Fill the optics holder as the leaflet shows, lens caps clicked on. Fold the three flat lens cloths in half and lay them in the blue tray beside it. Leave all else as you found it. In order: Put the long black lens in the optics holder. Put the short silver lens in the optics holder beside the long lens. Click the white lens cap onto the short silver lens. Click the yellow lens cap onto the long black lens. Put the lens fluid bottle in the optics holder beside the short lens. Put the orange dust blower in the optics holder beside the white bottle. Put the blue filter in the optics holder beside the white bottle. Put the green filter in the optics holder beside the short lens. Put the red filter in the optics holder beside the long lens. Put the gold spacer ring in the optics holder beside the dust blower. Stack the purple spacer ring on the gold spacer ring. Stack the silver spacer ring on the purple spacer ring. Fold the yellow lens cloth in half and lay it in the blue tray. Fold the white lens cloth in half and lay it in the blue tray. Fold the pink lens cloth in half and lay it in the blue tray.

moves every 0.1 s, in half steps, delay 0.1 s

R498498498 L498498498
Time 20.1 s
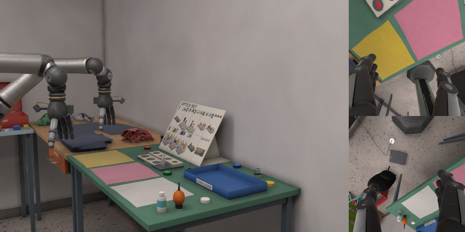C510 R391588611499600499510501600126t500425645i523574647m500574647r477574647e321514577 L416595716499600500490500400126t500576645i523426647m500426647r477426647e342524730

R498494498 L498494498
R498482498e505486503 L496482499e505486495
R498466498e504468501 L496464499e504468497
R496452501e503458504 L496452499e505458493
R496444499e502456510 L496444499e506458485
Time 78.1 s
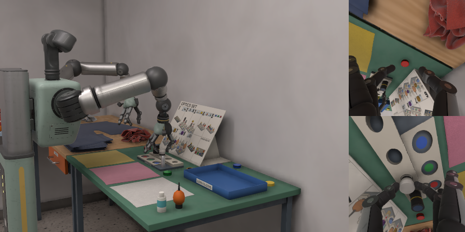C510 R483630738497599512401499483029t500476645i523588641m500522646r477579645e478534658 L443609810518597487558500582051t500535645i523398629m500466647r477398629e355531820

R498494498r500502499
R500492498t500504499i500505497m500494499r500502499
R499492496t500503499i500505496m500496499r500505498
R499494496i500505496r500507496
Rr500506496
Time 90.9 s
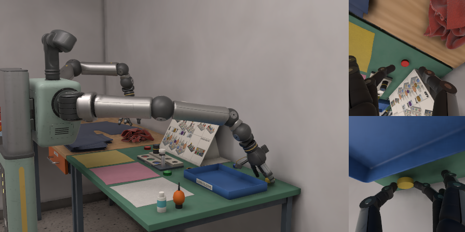C510 R597636648552585509483500598034t500470645i523581644m500522646r477581643e485560630 L443609810518597487558500582051t500535645i523398629m500466647r477398629e355531820

R496488499
R496490501
R494492501
Ri500501500r500502499
hold
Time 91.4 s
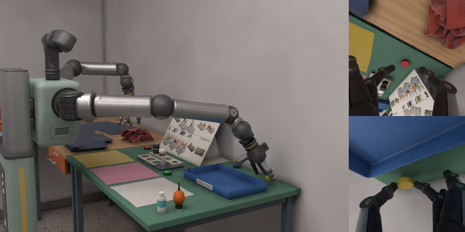C510 R597634648552585509483500598034t500470645i523583642m500522646r477583643e485559629 L443609810518597487558500582051t500535645i523398629m500466647r477398629e355531820

hold
R486482498
R473466497
R463458498e489458445
R457466507500496500500
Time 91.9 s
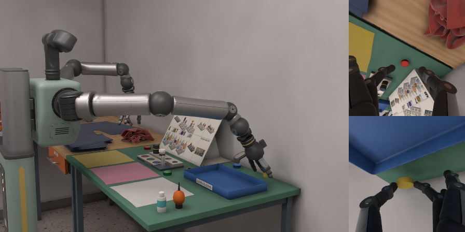C510 R593629648553585509483500598034t500470645i523584642m500522646r477584642e483553619 L443609810518597487558500582051t500535645i523398629m500466647r477398629e355531820

R446472517500492500500
R436476527500492502500
R427478537500490502500
R422480542500488500500t500506499i500499500m500490497r500499500
R420484542500488500500t500507499i500497501m500488497r500497501
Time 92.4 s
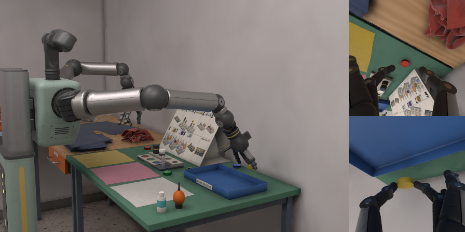C510 R575623655551585513475500597034t500470645i523583642m500522646r477584642e477547603 L443609810518597487558500582051t500535645i523398629m500466647r477398629e355531820

R419482546500486500500t500506499i500496502m500490497r500496502
R422482544500486502500t500507499m500489497r500496502e486490476
R420482544500486502500t500509498i500497501m500488496e486486480
R422484544500488502500t500510497i500498501m500486495r500498501
R421484546500488500500t500509498i500498501m500487496r500498501
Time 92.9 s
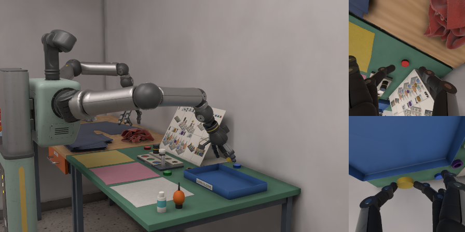C510 R554618667549585519463500593033t500470645i523579644m500521646r477579644e473544595 L443609810518597487558500582051t500535645i523398629m500466647r477398629e355531820

R423486550502486500500t500507499m500489497
R426488551500484502500t500506499i500501500m500491497r500500501
R426492555500484502500t500505499m500492498r500501500e504488511
R429494557500484500500i500503499r500503499
R431494559500484500500i500503498r500503498
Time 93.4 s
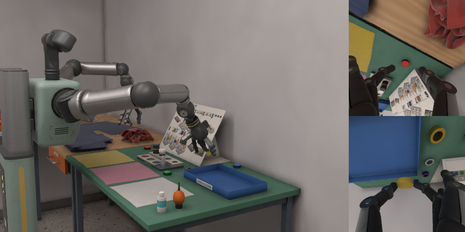C510 R534616682546585526450500587034t500470645i523580644m500522647r477580645e472543594 L443609810518597487558500582051t500535645i523398629m500466647r477398629e355531820

R431494559500484500500i500503498r500504498
R429496561500482502500
R429496561500482502500e511482531
R429494559500482500500
R431494559500484500500
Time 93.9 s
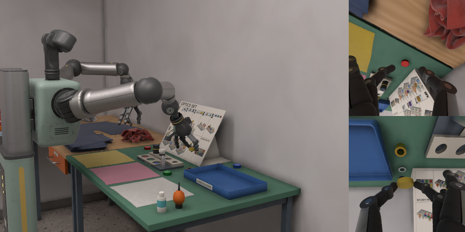C510 R515615698541585533437500578034t500470645i523583643m500522647r477584643e475539601 L443609810518597487558500582051t500535645i523398629m500466647r477398629e355531820

R431494561500484500500 L498498498
R433496558500484500500i500501499r500501499
R435496558500484500500e514486548
R437498560500484502500e512480557
R443498558502488502500
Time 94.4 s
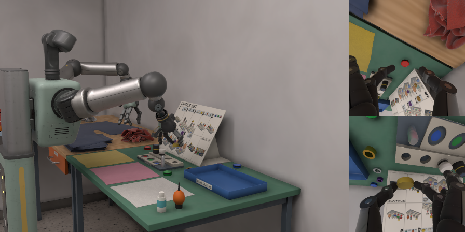C510 R497615714536585539426500568034t500470645i523584642m500522647r477584642e478535615 L443609810518597487558500582051t500535645i523398629m500466647r477398629e355531820

R449500557502492500500
R457502558
R462504559500496500500
R465504559500498500500
R465504559e499490579
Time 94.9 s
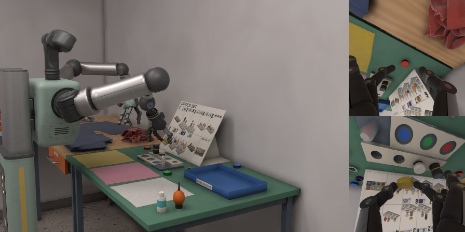C510 R485616731534585541423500564034t500470645i523584642m500522647r477585642e481533633 L443609810518597487558500582051t500535645i523398629m500466647r477398629e355531820

R467506558
R469506556
R470508552
R473508545
R478510536
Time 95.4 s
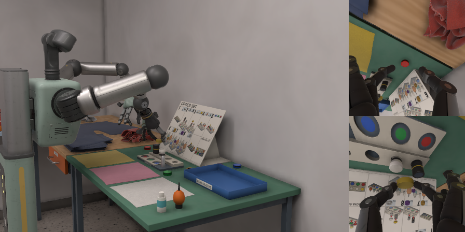C510 R477618746534585540424500564034t500470645i523584642m500522647r477585642e479532652 L443609810518597487558500582051t500535645i523398629m500466647r477398629e355531820

R482512527
R487510518
R490510514
R493508507e496502515
R496504503
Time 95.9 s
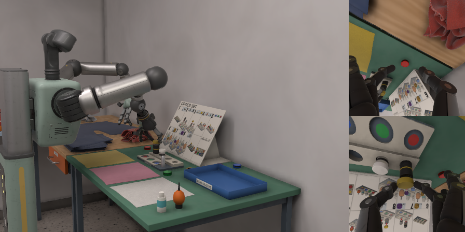C510 R474621751534585540424500564034t500470645i523584642m500522647r477585642e478533659 L443609810518597487558500582051t500535645i523398629m500466647r477398629e355531820

R498500500
hold
hold
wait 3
R503498495
hold
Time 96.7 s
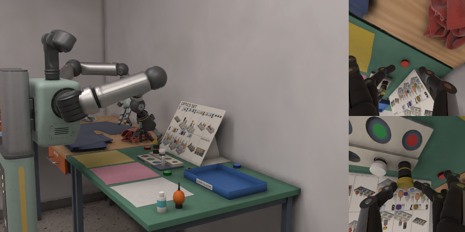C510 R474622752534585541423500564034t500470645i523584642m500522647r477585642e478533659 L443609810518597487558500582051t500535645i523398629m500466647r477398629e355531820

hold
hold
R500502498
R498504498
R498504498
R498504498
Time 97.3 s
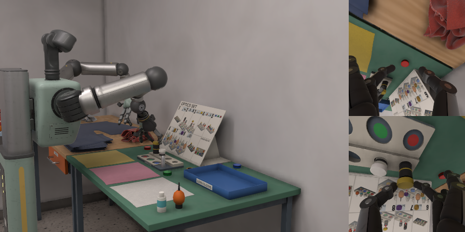C510 R474622752534585541423500564034t500470645i523584642m500522647r477585642e478534659 L443609810518597487558500582051t500535645i523398629m500466647r477398629e355531820

hold
hold
hold
R499500496t500507499i500499501m500489497r500498501
R499502496i500497502m500489496r500496502
Ri500496502r500495502
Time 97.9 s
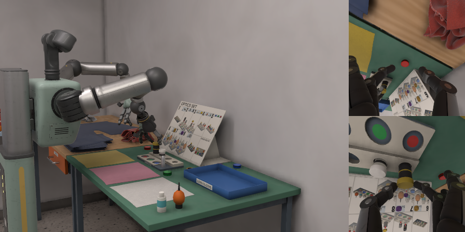C510 R474623751534585541423500564034t500470645i523583642m500522646r477583643e478534659 L443609810518597487558500582051t500535645i523398629m500466647r477398629e355531820

R500502498i500496502r500496502
R500504498i500497502r500497501
hold
R498502498
R497502496
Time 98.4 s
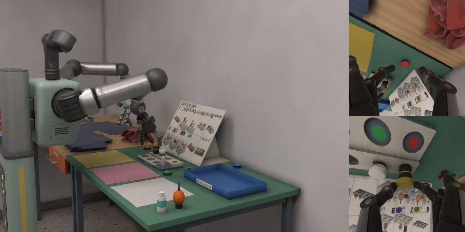C510 R474624752534585541423500564033t500470645i523579645m500521646r477578644e478535660 L443609810518597487558500582051t500535645i523398629m500466647r477398629e355531820

hold
R500500498
R500500498
hold
hold
R500500498t500510498i500499500m500486496r500500501
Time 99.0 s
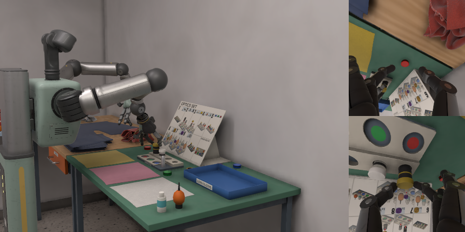C510 R474625752534585541423500564033t500470645i523579645m500521646r477578644e478535660 L443609810518597487558500582051t500535645i523398629m500466647r477398629e355531820

R500504498t500511497m500486495
hold
R500506498t500513497m500482494
R500508498t500514496m500479492
R500508498t500516495m500476490
R500510498t500519494m500473488
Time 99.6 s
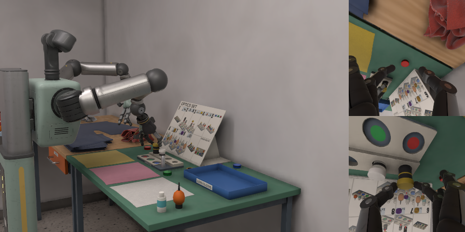C510 R474625752535585541424500564032t500471645i523578645m500521646r477578645e478536660 L442609810519597487558500582051t500535645i523398629m500466647r477398629e355531820

R500512498t500520493m500470487
R500512498t500521493m500469486
R500512498
hold
R500512498
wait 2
R500510498t500517495m500475490
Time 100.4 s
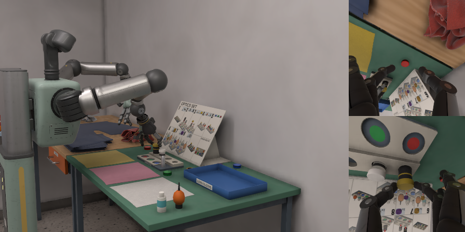C510 R474626752535584541424500564032t500471644i523578645m500521645r477578645e479537660 L442609810519597487558500582051t500535645i523398629m500466647r477398629e355531820

R499506496t500514497m500479493
R499504496t500512497m500482494
R499502496t500510498m500484495
R497500496t500509498m500486496
R498500498t500508498m500487496
R500498498m500488496
R499496496t500508499m500489497
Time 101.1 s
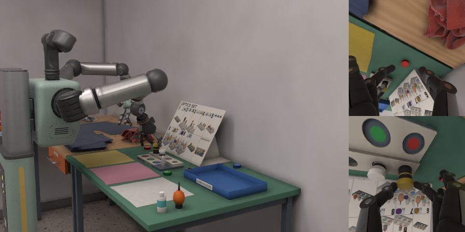C510 R474626752534585541424500564033t500470645i523578645m500521646r477578645e478536660 L443609810518597487558500582051t500535645i523398629m500466647r477398629e355531820

R499494496
Rt500505499i500501500m500493498r500501499
R498494498t500503499i500505498m500495499r500505497
Ri500508496r500508496
Ri500509495r500509495
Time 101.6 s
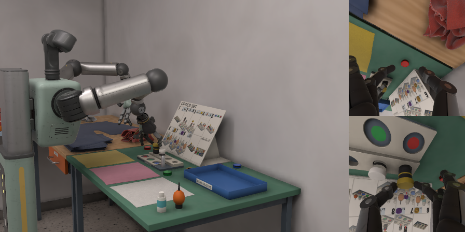C510 R474625752534585541423500564034t500470645i523581644m500522646r477581644e478536660 L443609810518597487558500582051t500535645i523398629m500466647r477398629e355531820

Ri500507496r500507496
hold
Ri500503498r500503498
hold
R500500498
R500504498
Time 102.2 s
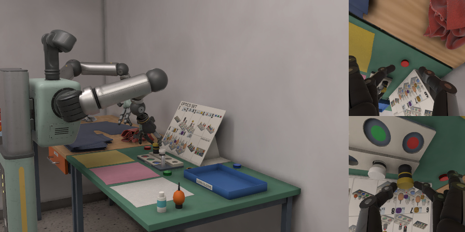C510 R474625752534585541423500564035t500470645i523590639m500522646r477590639e478536660 L443609810518597487558500582051t500535645i523398629m500466647r477398629e355531820

hold
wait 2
Rt500502500m500497499
Rt500501500m500499500
Rt500499500m500501500
hold
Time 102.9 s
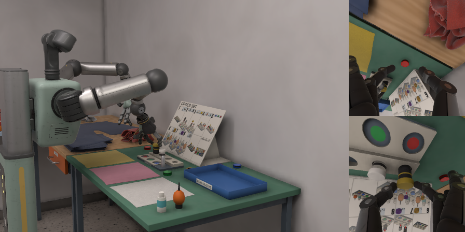C510 R474625752534585541424500564037t500469645i523590639m500523647r477590638e478536660 L443609810518597487558500582051t500535645i523398629m500466647r477398629e355531820

Rt500499500m500501500
Rt500498500m500502500
Rt500494500i500501500m500505500r500501500
Rt500491500i500506496m500511500r500506496
Ri500509494m500511500r500509494
R499498496t500496500i500509493r500509493
Rt500499500
